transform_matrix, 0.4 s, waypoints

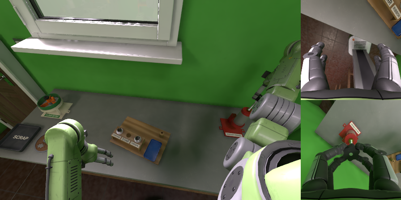R 442 -669 321, 0 0 -100, -46 89 0, 20, tips 19 -18 146, 18 19 146, -18 19 146, -18 -19 146. L 344 181 202, 0 0 -100, 0 -100 0, 126, tips 18 74 147, 18 -74 147, -18 -74 147, -18 74 147. Base. Camera 112 -19 801, 67 -15 -73, -22 -98 0
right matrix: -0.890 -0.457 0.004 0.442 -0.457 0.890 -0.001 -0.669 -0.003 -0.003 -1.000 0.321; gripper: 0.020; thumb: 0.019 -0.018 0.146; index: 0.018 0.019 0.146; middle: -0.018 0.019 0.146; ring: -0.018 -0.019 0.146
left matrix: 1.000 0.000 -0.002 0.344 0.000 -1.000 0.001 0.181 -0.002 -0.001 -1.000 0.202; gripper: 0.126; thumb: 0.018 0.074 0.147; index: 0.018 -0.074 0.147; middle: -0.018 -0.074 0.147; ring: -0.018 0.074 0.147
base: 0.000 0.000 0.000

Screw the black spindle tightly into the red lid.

right matrix: -0.890 -0.457 0.002 0.439 -0.457 0.890 -0.002 -0.669 -0.001 -0.003 -1.000 0.319; gripper: 0.006; thumb: 0.018 -0.004 0.140; index: 0.019 -0.004 0.136; middle: -0.017 -0.004 0.137; ring: -0.017 0.004 0.136
left matrix: 1.000 0.000 -0.002 0.343 0.000 -1.000 0.001 0.181 -0.002 -0.001 -1.000 0.203
